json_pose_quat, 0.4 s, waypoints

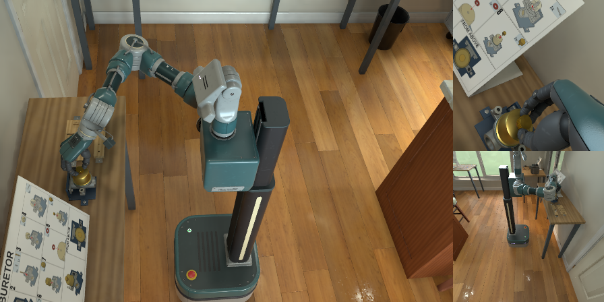R 503 6 982, -1 2 -100, 87 50 0, 14, tips 14 32 124, 24 63 125, 6 60 125, -10 41 57, -22 41 52. Base. Camera 217 815 2193, -13 -58 -81, -99 9 9
{"arm": {"position": [0.503, 0.006, 0.982], "rotation": [0.008, -0.500, -0.866, -0.007], "gripper": 0.014, "thumb": [0.014, 0.032, 0.124], "index": [0.024, 0.063, 0.125], "middle": [0.006, 0.060, 0.125], "ring": [-0.010, 0.041, 0.057], "little": [-0.022, 0.041, 0.052]}, "base": [0.000, 0.000, 0.000]}

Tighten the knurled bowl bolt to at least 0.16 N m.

{"arm": {"position": [0.501, 0.008, 0.981], "rotation": [0.007, -0.827, -0.562, -0.004], "gripper": 0.000, "thumb": [0.016, 0.038, 0.123], "index": [0.023, 0.059, 0.124], "middle": [0.006, 0.057, 0.124], "little": [-0.021, 0.041, 0.052]}}
